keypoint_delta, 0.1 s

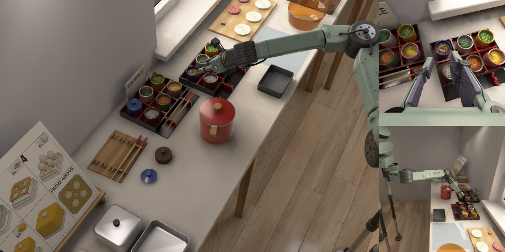R 71 1118 1138, -46 74 50, 73 -1 68, 34. Base. Camera 1247, 0 79 61, 100 -1 0

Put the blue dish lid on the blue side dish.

R469499456499502487493502493 B500500500
